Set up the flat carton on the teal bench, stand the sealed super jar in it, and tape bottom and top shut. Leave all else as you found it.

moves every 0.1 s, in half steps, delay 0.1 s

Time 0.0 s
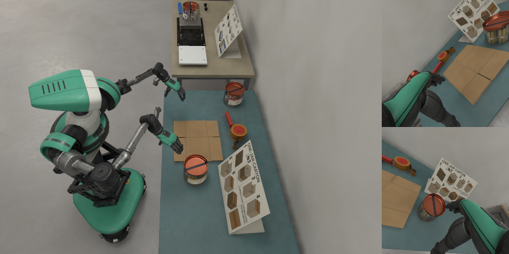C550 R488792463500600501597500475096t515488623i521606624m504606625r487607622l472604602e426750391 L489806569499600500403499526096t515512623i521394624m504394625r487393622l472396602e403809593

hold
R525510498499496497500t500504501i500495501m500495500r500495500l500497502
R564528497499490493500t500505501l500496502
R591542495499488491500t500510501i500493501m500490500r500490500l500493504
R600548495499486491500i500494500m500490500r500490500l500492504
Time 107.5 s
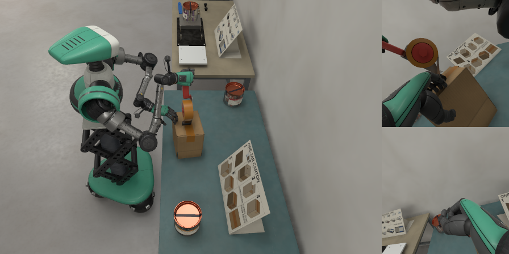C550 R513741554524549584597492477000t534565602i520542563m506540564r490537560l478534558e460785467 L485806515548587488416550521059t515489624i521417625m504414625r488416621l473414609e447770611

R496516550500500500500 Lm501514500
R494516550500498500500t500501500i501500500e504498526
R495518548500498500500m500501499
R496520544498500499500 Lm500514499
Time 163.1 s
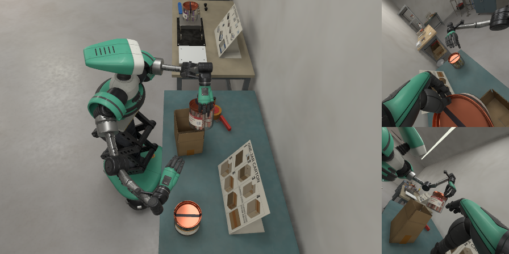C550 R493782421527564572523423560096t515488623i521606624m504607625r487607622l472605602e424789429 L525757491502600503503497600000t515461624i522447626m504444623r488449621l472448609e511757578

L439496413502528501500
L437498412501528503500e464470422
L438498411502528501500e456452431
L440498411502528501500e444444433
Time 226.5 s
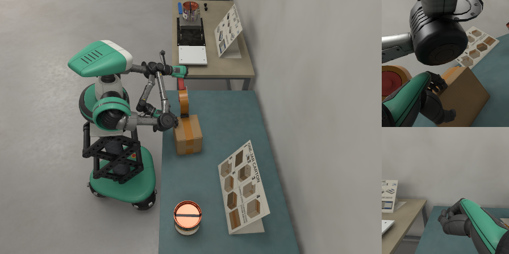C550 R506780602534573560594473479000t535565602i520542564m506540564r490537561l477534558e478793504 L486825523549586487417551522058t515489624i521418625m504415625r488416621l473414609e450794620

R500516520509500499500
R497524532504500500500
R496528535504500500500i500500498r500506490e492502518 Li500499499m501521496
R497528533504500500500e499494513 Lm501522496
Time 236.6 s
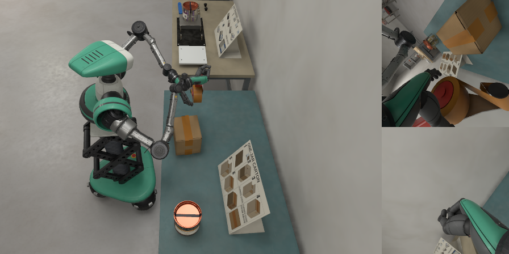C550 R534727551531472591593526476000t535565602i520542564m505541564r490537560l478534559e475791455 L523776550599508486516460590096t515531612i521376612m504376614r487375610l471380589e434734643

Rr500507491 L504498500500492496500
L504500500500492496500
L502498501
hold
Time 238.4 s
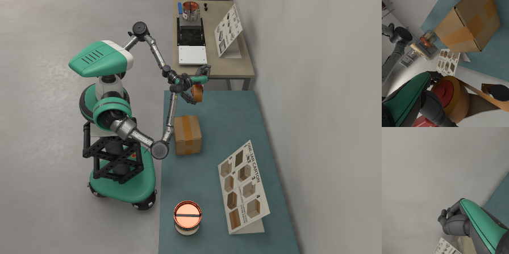C550 R534727551531471591594526476000t535565602i520542564m505541564r490537560l478534559e475791455 L524776550599506491511460591096t515519620i521385619m504389624r487393621l472397603e435735643

Lt500495503r500506500
Rt499501499 Lt500495503r500501500
Li500502501m500501500r500497500l500499499
R498498499497500501500l500507488 Lt500486503i500508503m500505501l500498499
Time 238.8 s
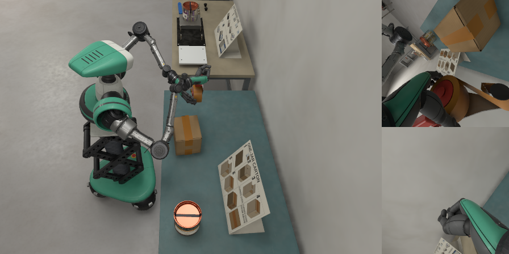C550 R534727551531472591593526476000t535566602i520542564m505541564r490537560l478534559e475791455 L524776550599506491511459591096t515513622i521384618m504388622r487394621l472397603e435735642

Lt500474504i500515505m500509502r500500501
Lt500467503i499518505m500512502r500499500
Lt500471503i499518506m500513502r500500501
Lr500504501
Li500518505
Rl499507488 Lr500503500
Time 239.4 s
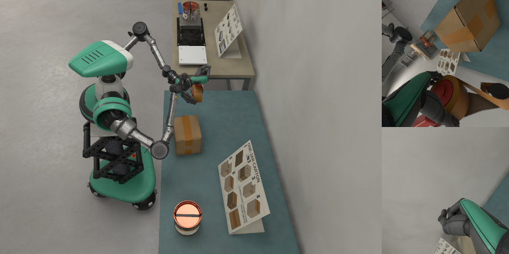C550 R534727551531472591593526476000t534566602i520542564m505541564r490537560l478534559e475791455 L524776550599506491511460591096t515507624i521387619m504389623r487394621l472395602e435735643

Rt500499500r500501499l500503496 Lr501500500
Rt500497503i500496506m500499501 Lr501499500
Rt499482515i500495531m500496513r500498506l501501499
Rt495458524i502518556m500516546r499502531l501499514 Lm500514502r500505501
Rt485438519i504559554m499544557r497531556l498516540
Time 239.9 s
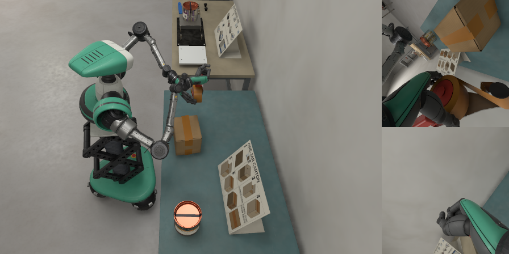C550 R534727551531472591593526476000t535547617i520537595m505537582r490534571l477533563e475791455 L524776550599506491511460591096t516507624i521386619m504389623r487393621l472395602e435735643

Rt483446508i502563531m499565544r497567552l494551546 Lt498473502m501514502r500502501
Rt487462497i499546503m499552516r498561528l494566527 Lr500498500
Rt492482496i498518496l495550504
Rt496491498m500510499r500515498l501523494 Lt496473502r500503500
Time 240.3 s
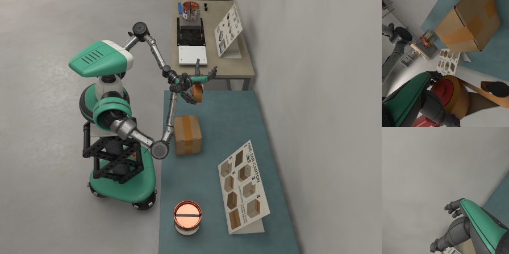C550 R534726551531473591593526476096t516490624i521604624m504603625r487599623l471597606e475791455 L524776550599506491511460591096t517507624i521387619m504389623r487393622l472395602e435736643

Rt497495499r500509499l501508496
Rl501506497
Lt495473502r500498500
hold
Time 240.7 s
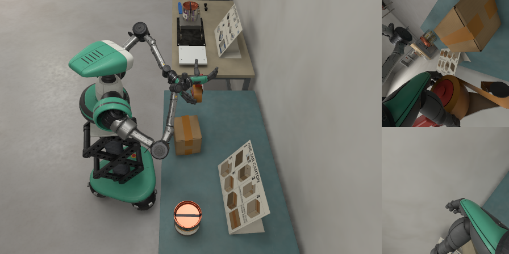C550 R534726551531473591593526476096t515487622i521606624m504606626r487606622l472604602e475791455 L524776550599506491511460591096t517507624i521387619m504389623r487394621l472395602e435736643

R492504483
R481514448 Lt495474502m500513502r501504501
R470522418
R467526405t500501501
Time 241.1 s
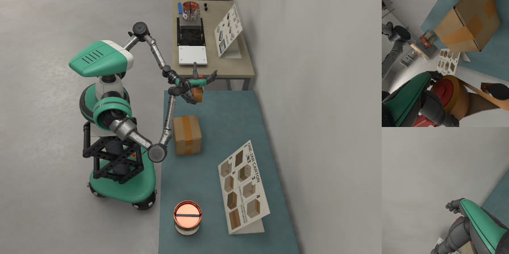C550 R530730538532473591593527475096t514486622i521606624m504606626r487606622l472604602e468792445 L524776550599506491511460591096t515507624i522387619m505389623r487394622l472395602e435735643

R466526407e417504410 Lt498473502r500499500
R467526410e405502416
R472520429e419502439 Lm499514502r500501500
R484508465
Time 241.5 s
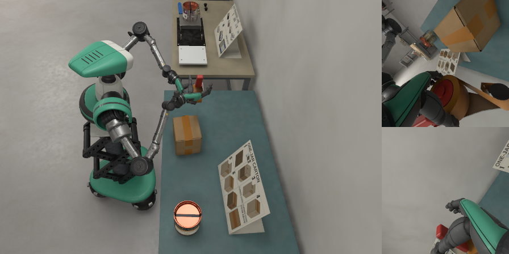C550 R524735522532473591593527475096t515487623i521606624m504606626r487606622l472604602e450792428 L524776550599506491511459591096t515507624i522387619m505389623r487393622l472395602e435735643

hold
R500498500
Lt498474502r501499500
hold
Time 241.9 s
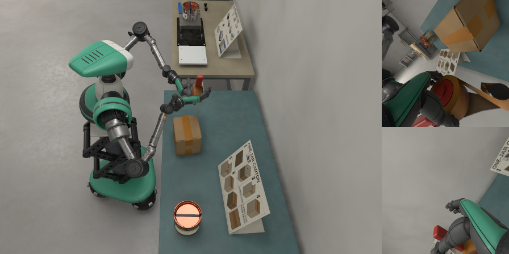C550 R524735521532473591593526475096t515488623i521606624m504606626r487606622l472604602e449793427 L524776550599506491511460591096t515507624i522387619m505389623r487393621l472395602e435735643

Lr501500500
Lr500505501
L500498500
R498500499 Lt499474503r500501500
Lr500498500
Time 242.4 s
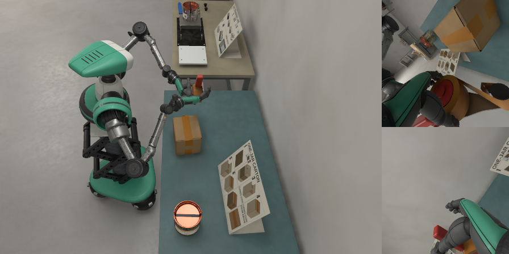C550 R524735521532473591593527475096t515488623i521606624m504606626r487606622l472604602e449793427 L524776550599506491511460591096t515507624i522387619m505389623r487394622l472395602e435735642

hold
Lr500501500
R501500498497500501500t500503501i500497501m500498500r500498500l500499501 L499498502498498499500
R509516480480496500500m500497500r500497500l500498501 L502502516488488502500t499474502r500503501
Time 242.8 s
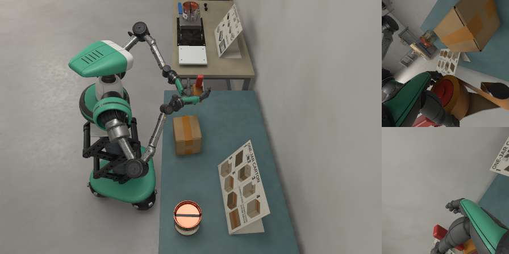C550 R524735521532473591593527475096t515488623i521605624m504606626r487606622l472604602e448792427 L524776550599506492510460591096t515507624i522387619m505389623r487394621l472395602e435736643

R518534458461490501500t500503501i500495501m500498500r500499500l500499501 L506506531480478502500i498518505r500499500e498536521
R522540449452488499500t500504501m500496500r500496500l500497501 L508508538475474502500e496546524
R522540449451488498500t500505502i500497501m500499500r500493500l500496502 L507506540472472503500t497474502r500501500
R523542451450488500500t500515503i500493502m500497500 L508508543472472505500
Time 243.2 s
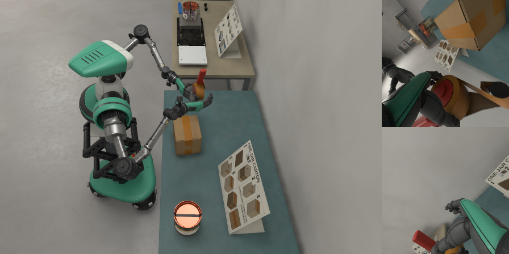C550 R528745511525503597595519475093t515493625i521600625m504602626r487600622l472600605e438774416 L525778558599509509494477597096t516507624i521387619m504390623r487393621l472395602e435745647

R525542452448486500500t500503500i500495500m500497500r500499500l500502499 L511506541472472503500
R525542452448486500500i500497499m500496500r500496500l500499500 L511508541473472502500i500518505r500499500
R524542449449486498500t500498499i500499499m500494500l500497502 L509508539472472503500
R521542450449488498500t500505499i500497500 L509506541474472504500
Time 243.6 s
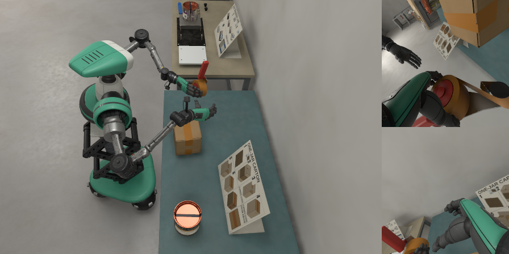C550 R533756501515539591597510480083t515498626i521595625m504598626r487595622l472598605e437765415 L528781568595516527474497596096t516508624i521387619m504390623r487393621l472395602e434754650

R523544451448488500500t500507499i500495500m500494500r500496500l500493503 L511506541474472504500t496474502i499517505r500502500
R522544453448488500500t500507499m500495500r500496500l500493503 L510506543472470503500
R523544456450488500500t500502500i500496500m500494500r500494500l500492502 L510506543472470503500e503516499
R524544454450488500500t500503500i500496500m500495500l500494501 L511506541474472504500r500498500e499510502
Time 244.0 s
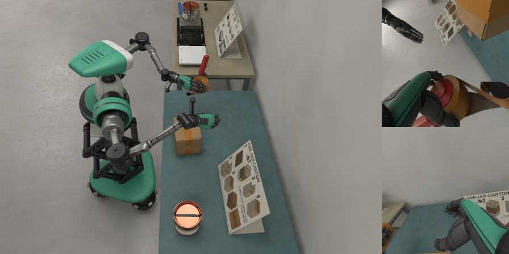C550 R538767490507570571599504486069t515506625i521589625m504591625r487590622l472589609e437747417 L530783578587526542453514587096t516508624i521388620m504390623r487395621l472395602e434759651

R524546454448488500500t500503500i500495500m500494500r500494500l500495500 L511506540475472502500e503512499
R523546456449488498500t500506500i500496500m500495500l500496500 L511506541475472502500
R523548456449488498500i500494500m500493500r500494500l500495500 L510508543472472503500r500504501
R523546457451488498500t500508500r500495500l500495500 L512504544472472503500
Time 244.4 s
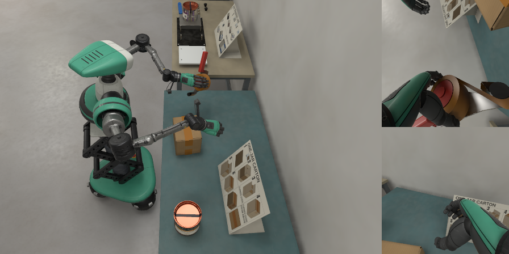C550 R543778479502591541600500495058t515510625i521584626m504584626r487584622l472583609e441736423 L532786588576538553436529571096t516508624i521388620m504390623r487393622l472395602e434762651

R523546457450488500500t500505500i500494500m500495500r500495500l500495500 L510506543474472504500m500512502r500502500
R523548456448488500500i500495500m500495500r500495500l500495500 L511504541474472504500r501498500
R520546458451488498500t500503500i500495500m500495500r500495500 L511504541474472504500
R512530472468492497500t500504500i500495500m500495500r500495500 L512506544472472503500
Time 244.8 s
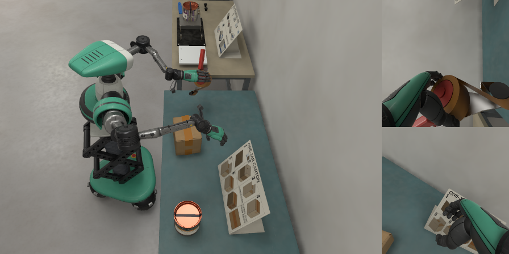C550 R548790467500600502600500506045t515516625i521576626m504576626r487577622l472576609e447729429 L534788599561553559421540546096t515508624i521388620m505390624r488393622l472395602e434764651

Rt500504500 L512506544472472503500r500502500e503500497
R498498499498500499500t500505499i500497499 L512504544474472504500
Rt500502500i500499500 L510502543474472504500
R500500500 L509506545474472504500
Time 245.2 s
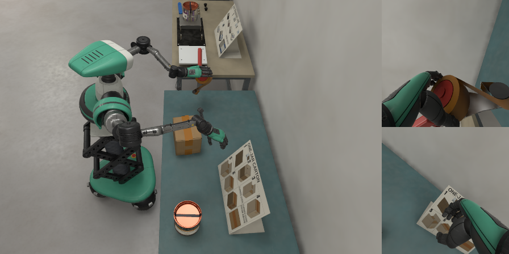C550 R549790466500600500600500506037t515521624i521573625m504574626r488574622l472576609e447728430 L536790607549566558413544523096t515508624i521388620m505390624r488394622l472395602e435765650

R500500500t500499500i500501500 L511504546474472504500i500516505r500499500
L513504547474472504500
L511504546472472503500
L511506546472472503500t497474503r500502500
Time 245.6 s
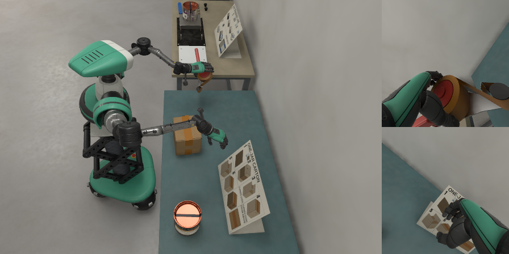C550 R549790466500600500600500506039t515520624i521573625m504574626r488574622l472576609e448728430 L538793617535578552410543495096t515508623i522388620m505390624r488393622l472395602e436767649

L511506546474472504500
L511504546474472504500e507496494
L511504546474472504500t499473503m499512501r500498500e507494494
L510502548474472504500
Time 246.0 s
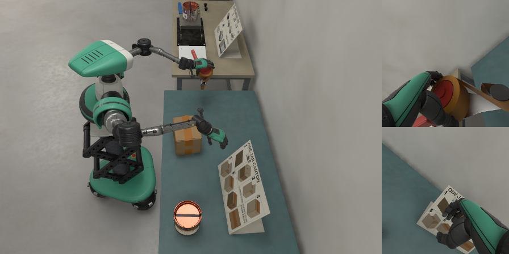C550 R549790467500600500600500506039t515520624i521573625m504574626r488574622l472576609e448728430 L541795627522589541412536468096t514509623i522388620m504390624r488394621l472395602e437767648

L510504548472472503500
L510504548472472503500t500474503r500503501
L510506548474472504500
L510506548474472504500
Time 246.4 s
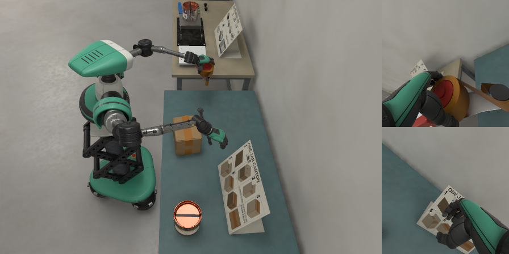C550 R549790467500600500600500506039t515520624i521573625m504574626r488574622l472576609e448728430 L542798637511596525421524444096t514509623i522388620m504390624r488394622l472395602e439768646

L511506546475472502500
L507502529484482502500
L500498511
L498494499
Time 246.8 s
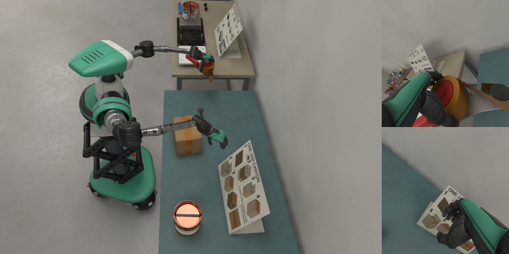C550 R549790467500600500600500506039t515520624i521573625m504574626r488574622l472576609e448728430 L544800643507599514429515432096t514509623i521388620m504390624r487394622l472395602e441768644

hold
Lt501474503i499515504
B502499494
B505498482
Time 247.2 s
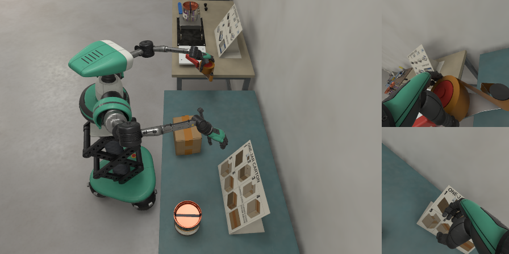C550 R548790466500600500600500506039t515520624i521573625m504574626r488574622l472576609e447728430 L545799642508599514428515432096t515509623i521388620m504390624r487394622l472395602e442768644

B509496467
B512494454
B515492443
B517491435
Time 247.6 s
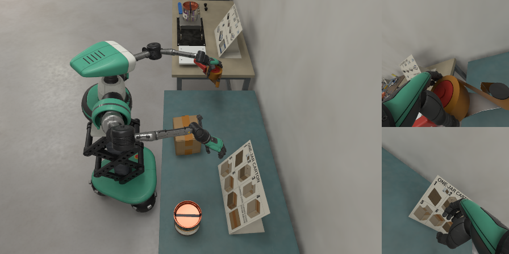C550 R543790444500600500600500493039t515520624i521573625m504574626r488574622l472576609e438728422 L563799620509599513420515442096t515509624i521388620m504390624r487395622l472395602e461768635

B519490429
B519490426
B519490426
B518491430
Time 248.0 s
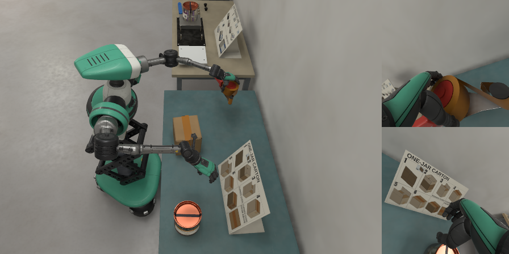C550 R527790407500600500595500469039t515520624i521573625m504574626r488574622l472576609e421728412 L588799573512599510408515463096t515509624i521388620m504390624r487395622l472395602e489768615

B517492437
B514493447
B511495458
B507497472
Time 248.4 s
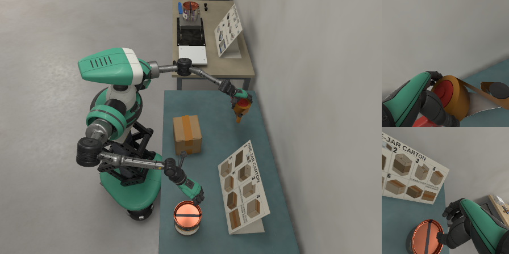C550 R512791386500600500589500455039t515520624i521573625m504574626r488574622l472576609e407728406 L597799541513599509404515477096t515509624i521388620m504390624r487395622l472395602e507768596

B504498487
hold
hold
hold
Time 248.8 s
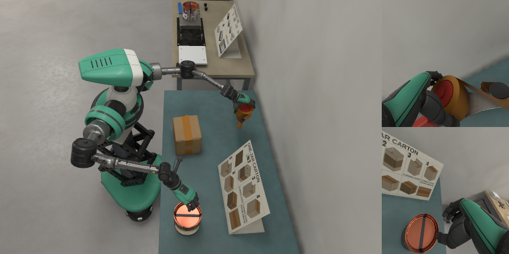C550 R511790385500600500589500454039t515520624i521573625m504574626r488574622l472576609e405728406 L597799539514599509404515478096t515509624i521388620m504390624r487395622l472395602e509768593

hold
Lt498474502r500502500
hold
hold
R522532494 L499544502t498475503r501499500
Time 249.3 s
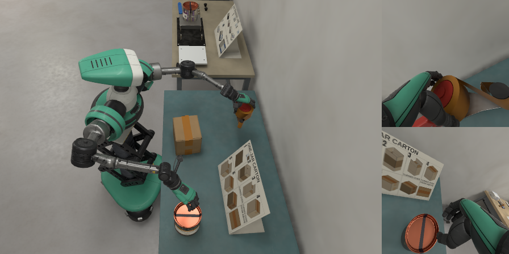C550 R511790385500600500589500454039t515520624i521573625m504574626r488574622l472576609e406728406 L597799539514599508404515478096t515508623i521388620m504390624r487395622l472395602e509768593

R544566488 L499590502498500499500
R556584485 L504614502
R559582484 L504608500499500497500r500503501e493538501
R556582485501498498500 L500606500499500497500e491536501
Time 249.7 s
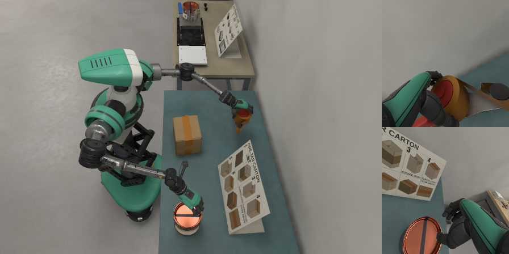C550 R520804382499600500589501454039t515520624i521574625m504574626r488574622l472576609e420731406 L598818540514599508404515478096t514509623i521388620m504390624r488394622l472395602e508777594

R551574487 L497602501e492538494
R530546491 L499596502e494536489
R512516498 L499586502498500499500e495532487
R500500500 L497572501
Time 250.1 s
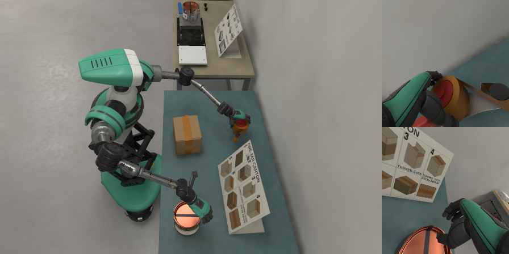C550 R529817380499600501589501455039t515520624i521574625m504574626r488574622l472576609e430737407 L598841540515599507404516478096t514509623i521388620m504390624r487395622l472395602e507784591

L497556501
L497542501t501475503
L498528499
L498512499
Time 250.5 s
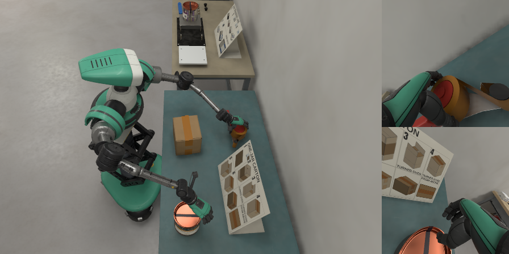C550 R529816380500600500589500455039t515520624i521574625m504574626r488574622l472576609e430736407 L598853540515599506404516478096t514509623i521388620m504391624r487395622l472395602e506789589

hold
L499502502
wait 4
R501498498
hold
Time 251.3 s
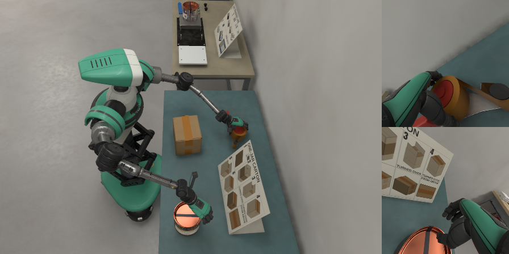C550 R529816380500600500589500455039t515520624i521574625m504574626r488574622l472576609e430736407 L598853540516599507404517478096t514509623i521388620m503391624r487395622l472395602e506789588

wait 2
Lt500488502i500507502m500506501
Lt499500500i500500501m500500501r500500501
Lt500501500i500499499m500499499r500499499l500499499
Lt500502500i500499499m500499499r500498499l500498499
Lt500501500i500499498m500498498r500498498l500496497
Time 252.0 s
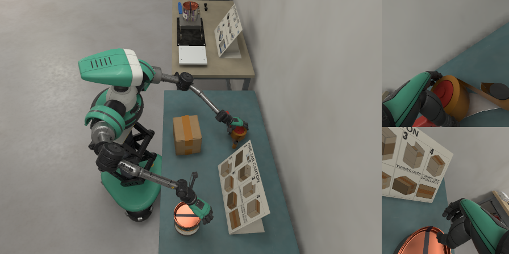C550 R529816380500600500589500455039t515520624i521574625m504574626r488574622l472576609e430736407 L598854540516599507404517478096t515512623i521386619m504389623r487394622l472396602e506789589

Lt500501500i500498498m500497498r500497498l499494496
Lt500507497i500490493m500492494r500492495l500494496
Lt500516491i500485489m500490492r500487492l500491492
Lt502520486i500488491m500490492r501490494
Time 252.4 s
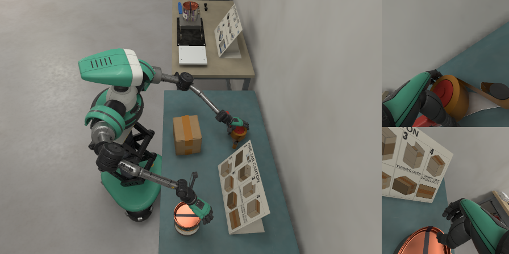C550 R529816380500600500589500455039t515520624i521574625m504574626r488574622l472576609e430736407 L598854540515599507404516478096t515520620i521377612m503381617r487385617l472389597e506789589

Lt500511492m501495497r500491494
Lt499501498i500499500m501499500
Lt499497502i500502502r500497498
Li500503503m500501501l499496497
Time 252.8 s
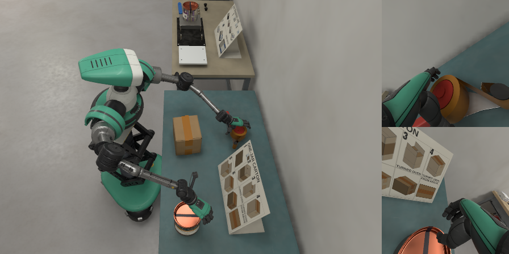C550 R529816380500600500589500455039t515520624i521574625m504574626r488574622l472576609e430736407 L598854540515599507404516478096t515530613i521371608m504377614r487377611l473387596e506789589

Li500504504
Lt500499500i500504504l499496497
Li500504503l499496496
Li500503502
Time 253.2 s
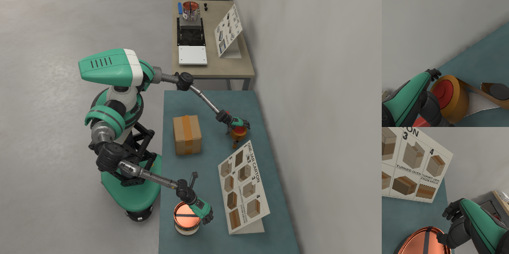C550 R529816380500600500589500455039t515520624i521574625m504574626r488574622l472576609e430736407 L598854540515599507404516478096t515529613i521377613m504377615r488377611l472382591e506789589

hold
hold
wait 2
L501500498
hold
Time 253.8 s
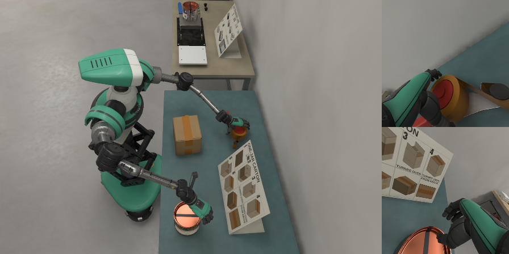C550 R529816380500600500589500455039t515520624i521574625m504574626r488574622l472576609e430736407 L598854540515599507404516478096t515529613i521378613m504377615r488377611l471381590e506789588

R500500500
L500498500
hold
L500492500
L500464500
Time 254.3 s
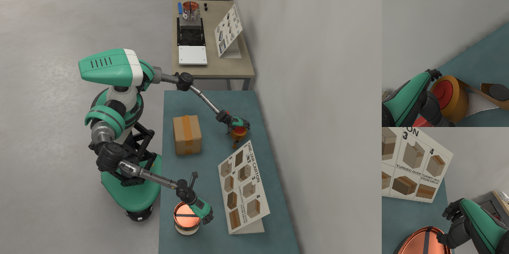C550 R529816380500600500589500455039t515520624i521574625m504574626r488574622l472576609e430737407 L598854540515599507404516478096t515529613i521378613m504377615r488377611l471381590e506789588

L500434500
L499418502e507466520
L497414501e507464520
L492416503e504466521
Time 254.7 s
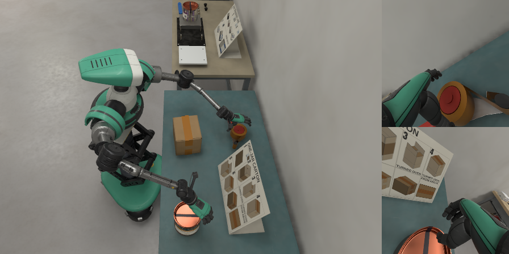C550 R529816380500600500589500455039t515520624i521574625m504574626r488574622l472576609e430737407 L598837540516599507404517478096t515529613i521378613m504377615r488377611l471381590e507783592

L485420504e501470524
L471424512e496472535
L454428515
L439432520
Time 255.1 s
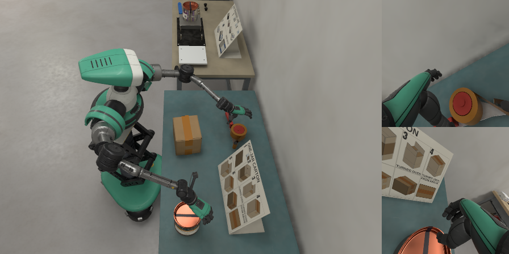C550 R529817380500600500589500455039t515520624i521574625m504574626r488574622l472576609e430737407 L593823541516599506404517478096t515529613i521378613m504377615r488377611l471381590e506777600

L431434523
L426436525502500501500
L427434523
L427434523e477472544
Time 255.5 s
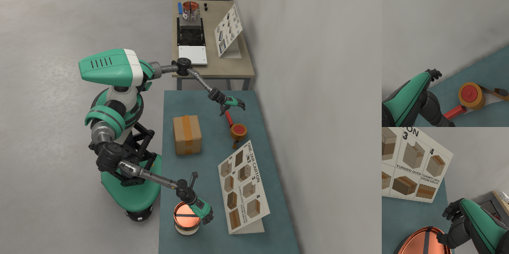C550 R529816380500600500589500455039t515520624i521574625m504574626r488574622l472576609e430737407 L579809546517598507404518478096t515529613i521378613m504377615r488377611l471381590e501773612

L429434524e476470542
L429434524
L431440523
L457462514
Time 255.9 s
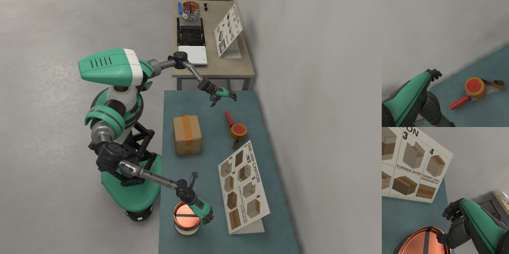C550 R529816380500600500589500455039t515520624i521574625m504574626r488574622l472576609e430736407 L564795551517598507404518478096t515529613i521378613m504377615r488377611l471381590e496767620

L485486504
hold
hold
hold
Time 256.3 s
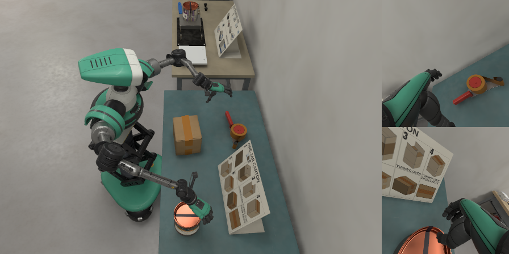C550 R529817380500600500589500455039t515520624i521574625m504574626r488574622l472576609e430736407 L560791552516598507404517478096t515529613i521378613m504377615r488377611l471381590e496767621

hold
R495522496
R491544492
R492548492
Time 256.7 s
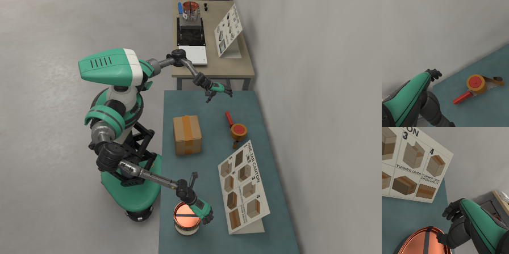C550 R528820379500600500589500455039t515520624i521574625m504574626r488574622l472576609e431738406 L560791552516599507404517478096t515529613i521378613m504377615r488377611l471381590e496767621

R497536497
R500530500
R500526500
R500518500
